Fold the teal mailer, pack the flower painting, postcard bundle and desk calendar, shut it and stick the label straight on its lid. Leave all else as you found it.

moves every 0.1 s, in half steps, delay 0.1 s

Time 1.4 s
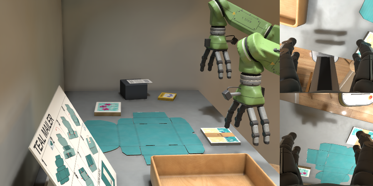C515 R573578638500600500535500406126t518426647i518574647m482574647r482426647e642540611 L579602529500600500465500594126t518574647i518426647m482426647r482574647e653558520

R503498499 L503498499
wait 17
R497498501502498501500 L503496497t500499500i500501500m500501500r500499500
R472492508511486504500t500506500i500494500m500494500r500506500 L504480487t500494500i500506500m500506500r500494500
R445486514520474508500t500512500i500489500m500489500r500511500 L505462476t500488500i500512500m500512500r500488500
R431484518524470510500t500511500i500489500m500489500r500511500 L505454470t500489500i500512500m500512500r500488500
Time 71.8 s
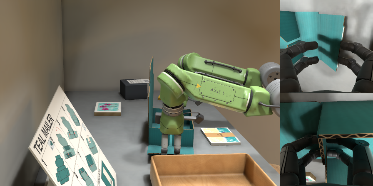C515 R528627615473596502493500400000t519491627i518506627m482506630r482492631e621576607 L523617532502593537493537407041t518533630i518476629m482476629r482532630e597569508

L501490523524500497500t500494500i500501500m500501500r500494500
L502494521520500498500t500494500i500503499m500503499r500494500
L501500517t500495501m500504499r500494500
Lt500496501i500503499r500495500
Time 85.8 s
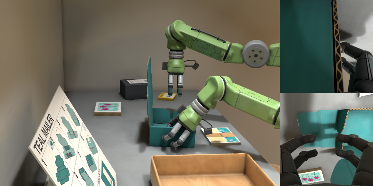C515 R533602629499600491494491401039t519472631i518527630m482528631r482472631e606556615 L521623559436576505493500400005t518512628i518490627m482490627r482512628e622583509

L503498497
hold
hold
hold
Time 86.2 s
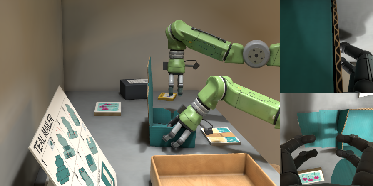C515 R533602629499600491494491401039t519472631i518527630m482528631r482472631e607556615 L521623559436576505493500400005t518512628i518491627m482490627r482512628e622583509

R496500486 L502498486500498500500
R492500472500498500500 L501498471500496500500
R489498463500494500500 L498500460500496500500
R485498455500494500500 L497500455500494500500
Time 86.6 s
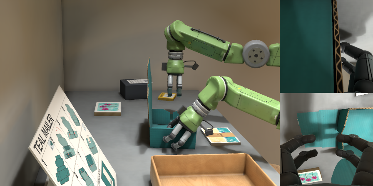C515 R532602625500600491495491401039t519472631i518527630m482528631r482472631e606555614 L521623555436576504495500400005t518512628i518491627m482490627r482512628e623583508

R482498450500494500500 L499498449500492500500
R481498446500492500500 L498498445500492500500
R482498444499492502500 L499500443500494500500
R482498444499494502500 L498498445498492499500
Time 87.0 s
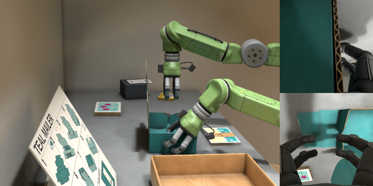C515 R528602614500600492500492400039t519472631i518527630m482528631r482472631e603554611 L521623544436577501500501400005t518512628i518491627m482490627r482512628e627583506

R483498448500494500500 L500498448498492499500
R483498453500494500500 L498498451499494502500
R485500460499494502500 L498500460499494502500
R489500469 L499498468
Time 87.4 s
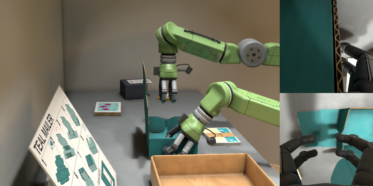C515 R524602604501600492505492400039t519472631i518527630m482528631r482472631e599553607 L520623533436577498504500400005t518512628i518491627m482490627r482512628e631582505

R495498482 L502498482
L502500494500498500500
Lr500489494
hold
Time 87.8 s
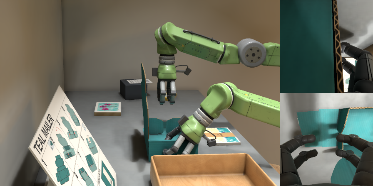C515 R522602600500600492506492401039t519472631i518527630m482528631r482472631e598553605 L520623530436577496506500400005t518512628i518491627m482490627r482512628e632582505

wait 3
R504498501
hold
hold
Lt500495497
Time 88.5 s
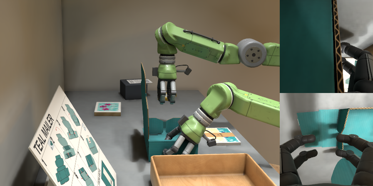C515 R523601601500600492506492401039t519472631i518527630m482528631r482472631e598553605 L520623530436577496506500400005t518512628i518491627m482490627r482512628e632582505

hold
R498508520496500499500 L502498501499500502500t500497498i500505497m500505497r500494497
R490526558490500499500 L504498501498500506500t500500499i500501500m500501500r500499500
R486548577490500499500 L504496501498500506500t500501500i500499500m500499500r500501500
R489568574492500500500 Lt500502500i500498500m500498500r500502500
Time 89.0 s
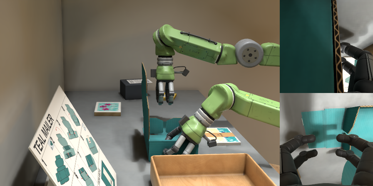C515 R521605608501599487505487401039t519472631i518527630m482528631r482472631e597554608 L520623530434575496506500400006t518512628i518490627m482490627r482512628e633582504

R493572555 L500494500t500502500i500498500m500497500r500502500
R499560535 L501490498501500498500t500503500i500497500m500497500r500503500
R501538517 L501486498501500490500t500509501i500489502m500491502r500509501
R503516505501500503500 L501484498501500475500t500514502i500484502m500485502r500515501
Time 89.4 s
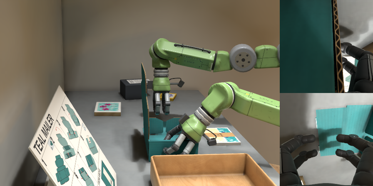C515 R519619619502599484505484401039t519472631i518527630m482528631r482472631e594559614 L520622530435576496506500400012t518515628i518487627m482487627r482515629e633582504

L499484502502500467500t500517504i500480506m500480506r500519506
L502492507501500469500t500515509i500480513m500480512r500519513
L506498508503500471500t500515515i500484515m500483515r500516515
L506498508503500470500i500490511r500509510
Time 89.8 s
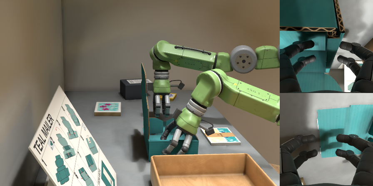C515 R519621619501599484506484401039t519472631i518527630m482528631r482472631e595561614 L520620531452588497506500400054t518535636i518464637m482465637r482537638e623580508

L506496508501500471500i500496505m500495505
L505498510501500471500t500502502
L505500510503500471500
L505498510503500471500t500500499
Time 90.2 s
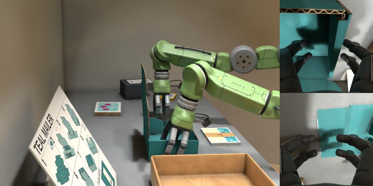C515 R519620619501599485506484401039t519472631i518527630m482528631r482472631e595561614 L522620533472596498506500400069t518543646i518457645m482458645r482543645e613576511

L505498510503500471500t500500499
L506498508501500471500
L506504506501500475500
L505510506502500482500
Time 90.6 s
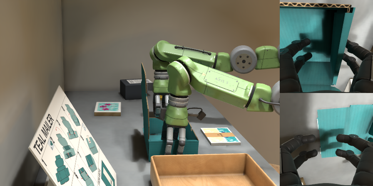C515 R519620619501599485506484401039t519472631i518527630m482528631r482472631e595561614 L523620535493600499506500400069t518543645i518457645m482458645r482543645e603570514

L503516503502500488500
L504520501
L502522501
L502522501
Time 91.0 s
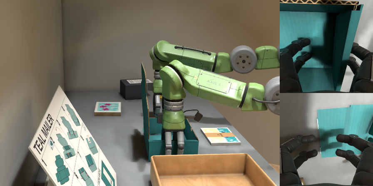C515 R519620619501599484506484401039t519472631i518527630m482528631r482472631e595561614 L524624536500600501506501400069t518543645i518458645m482458645r482543645e598569515

L503526499i500499501m500499501
Lm500498501
Li500497502m500497502
hold
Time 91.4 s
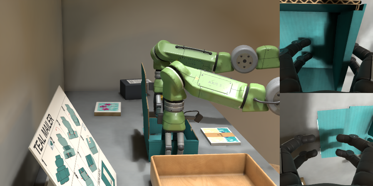C515 R520620619501599484506484401039t519472631i518527630m482528631r482472631e595561614 L524624536499600502505503400068t518543645i518459644m482459644r482543645e598569515

Lm500496502
Li500496503
Lm500495502r500500501
R494502498 Li500495503
hold
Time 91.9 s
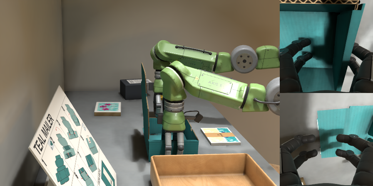C515 R520620619501599484506484401039t519472631i518527630m482528631r482472631e595561614 L524624536499600503505503400068t518543645i518459645m482459645r482543645e598569515

Lm500494502
Li500495503
Li500494502r500501500
R498504499 Li500494502m500493501
R498522499 Lm500493501
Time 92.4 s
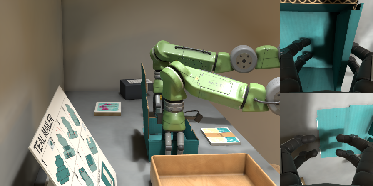C515 R519620619501599485506484401039t519472631i518527630m482528631r482472631e594561614 L524624536499600503505503400069t518543645i518458645m482459646r482542645e598569515

R499540497 Li500493502r500502500
R499540496 Lm500493501
R498526493 Lm500492501
R498512487
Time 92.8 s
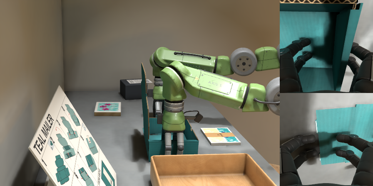C515 R519627618501599484506484401039t519472630i518527630m482528631r482472630e594563614 L524624536499600504505504400069t518543645i518458645m482458646r482543645e598569515

R502508480 Li500493502
R503508476
R502508473 Li500492502m500491501
R503508478
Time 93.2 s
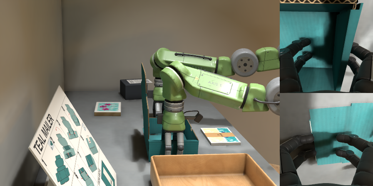C515 R519627615500599486506486401043t519468631i518527630m482528631r482469631e595564613 L524624536499600503505503400069t518543645i518458645m482458646r482543645e598569515

R502508482i500495499m500494498r500508498
R502504486 Li500490501r500499500
R502498486496500499500 Lm500490500
R502494488494500498500 Li500489501
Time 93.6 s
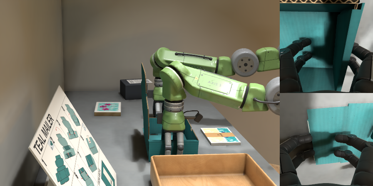C515 R519627614500599485506485401043t519465632i518524629m482523629r482466631e595564612 L524624536499600503505503400068t518543645i518459645m482458645r482544645e598569515

R502488488494500500500
R501484490490500499500 Li500489501
R501480490486500498500
R499478489480500498500 Li500488502
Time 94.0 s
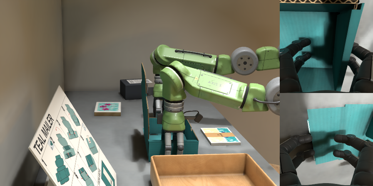C515 R520623614501598481506480402042t519465632i518523629m482522629r482466632e595562613 L524624536499600503505503400069t518543645i518458645m482456645r482543645e598569515

R500478487475500499500
R500478485473500498500
R502478482471500497500 Li500488502m500494501
R500480479471500497500
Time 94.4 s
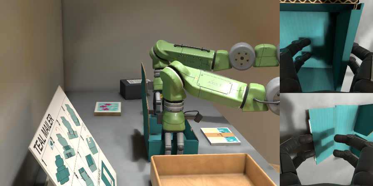C515 R520617613502594465506465407040t519467631i518523629m482522629r482468630e593559616 L524624536499600503505503400069t518543645i518458645m482455645r482543645e598569515

R500484479473500498500 Li500487502
R500490479478500497500t500505499r500508499 Lm500495501
R500496481482500498500t500505500i500498499m500499500r500508499
R501502484488500498500t500504500r500507500 Li500487502m500496501
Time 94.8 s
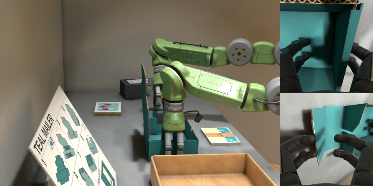C515 R520613611502587451505451413034t519472629i518523629m482522629r482473628e592555620 L524624536499600503505503400069t518543645i518458645m482455645r482542645e598569515

Ri500501500m500501500r500503501 Li500487502m500497501
Rt500499502m500503501r500500502 Lr500501500
R500508494i500504501r500498502 Li500486502m500498501
Rm500503501r500497502
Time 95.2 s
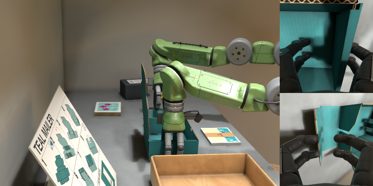C515 R520612610502585448505448415030t519476628i518523629m482523629r482477627e592555620 L524624536499600503505503400069t518543645i518458645m482455645r482542645e598569515

Rt500497502i500503501m500503501r500497502
Lm500499501
R500510508i500502501r500497503
R498514533t500498502 Li500485501
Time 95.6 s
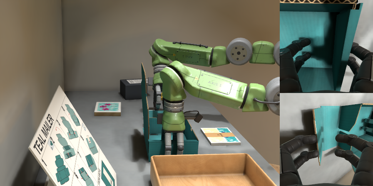C515 R520612610502585448505448415035t519474628i518526630m482526630r482475628e591555620 L524624536499600503505504400069t518543645i518458645m482455646r482543645e598569515

R497530543511500499500 Lm500500501
R496546539533500502500t500499501i500502500m500502500r500499500 Lm500501500
R497554522539500504500r500499500e509518484 Le501516504
R498552506530500503500 Li500485501m500502500
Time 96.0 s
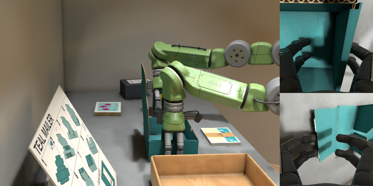C515 R519620618502592460506460409039t519472630i518527630m482527630r482473630e591557621 L524624536499600504505504400069t518543645i518458645m482455645r482543645e598569514

R500538492518500502500
R502520480 Lm500503500
R500508473
R501504469
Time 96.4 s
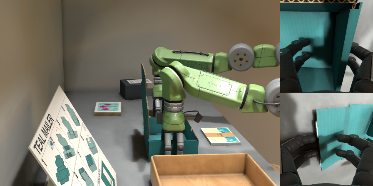C515 R520626616501596470506470405040t519472630i518528630m482528630r482472630e593560617 L524624536500600503505503400069t518543645i518458645m482455645r482543645e598570515

R501504475 Li500484501m500504500
R500504487500500500500
Lr500500501
Lm500505500
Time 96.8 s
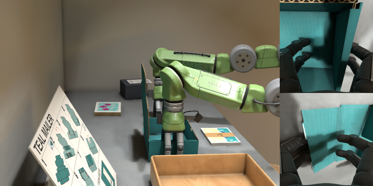C515 R520626612501596471506471404041t519472630i518528630m482528630r482472630e594560615 L524624536500600503505503400069t518543645i518458645m482456645r482543645e598570515

hold
R499502491 Lm500504501
R500498479496500499500 Li500483501
R501496469494500498500
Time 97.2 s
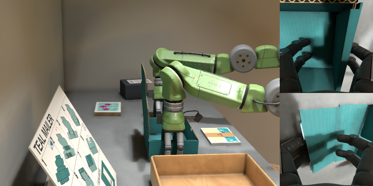C515 R520626611501596471506471405040t519472630i518528630m482528630r482472630e594560615 L524624536499600503505503400069t518543645i518458645m482457645r482543646e598570515

R500494466494500500500
R499486470490500499500
R499476477485500500500
R500464479479500500500t500498500i500502500m500502500r500498500
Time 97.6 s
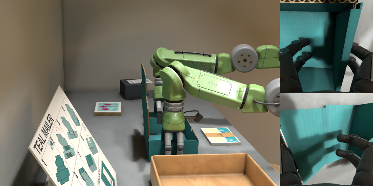C515 R520623604502594465506465406041t519472631i518528630m482528630r482472631e594560613 L524624536499600503505503400070t518543645i518457645m482458645r482543646e598570515

R501456477471500497500t500499500i500500501m500501500r500499500
R499446470468500496500t500497500i500502501m500503501r500498500
R500438460470500497500r500499500e496482507 L504526499
R503440451475500499500i500502500r500499500e503492497 Lm500501501
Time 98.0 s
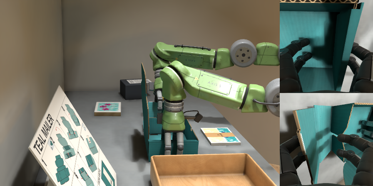C515 R521612598503585447505447415045t519468631i518529631m482530631r482468631e594555615 L524624536499600503505503400071t518543645i518456645m482458645r482543646e598570515

R503450442484500499500m500501500e505494489 Lm500501500
R501462442496500499500
R502474448509500499500t500502499r500501499 Li500486500m500501500r500500499
R502484454515500500500r500501500
